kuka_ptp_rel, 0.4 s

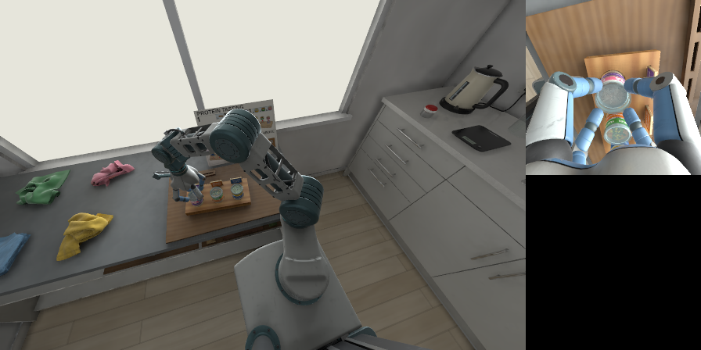R joints 18 -69 37 86 0 56 110, 495 298 107, 0 0 -100, 53 -85 0, 52, tips 0 -35 157, 35 0 157, 0 36 157, -37 0 157. Torso joints 580. Base. Camera 11 139 764, 58 -20 -79, -32 -95 0

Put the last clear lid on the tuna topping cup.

PTP_REL {A1 -0.18, A2 0.23, A3 0.19, A4 0.06, A5 -0.02, A6 -0.24, A7 -0.02}
GRIP(30.0)
SET_thumb({thumb_x 0.0, thumb_y -2.1, thumb_z 0.4})
SET_index({index_x 2.5, index_y 0.0, index_z 0.6})
SET_middle({middle_x 0.0, middle_y 5.5, middle_z 1.8})
SET_ring({ring_x -2.2, ring_y 0.0, ring_z 1.2})
